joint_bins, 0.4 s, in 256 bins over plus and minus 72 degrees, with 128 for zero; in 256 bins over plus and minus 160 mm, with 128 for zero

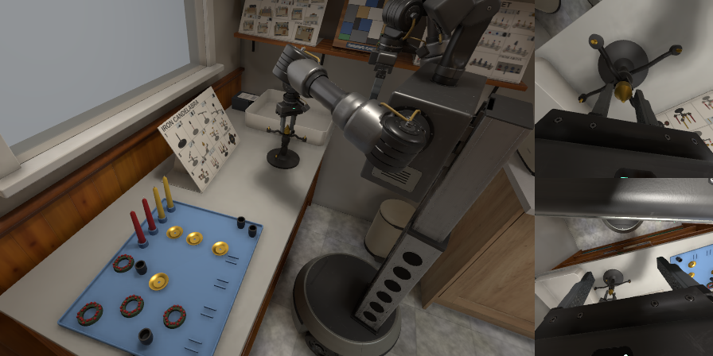R joints 154 3 -84 124 -46 53 -138, 210 14 462, 0 0 -100, -26 97 0, 110. L joints 101 -13 -111 67 -72 19 146, 541 -56 169, 0 0 -100, 42 91 0, 37. Torso joints 763. Base. Camera 0 866 766, 43 -64 -64, -79 -61 8

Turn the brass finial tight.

128 128 128 128 128 128 128 255 126 129 132 127 125 126 140 44 128 128 128 128
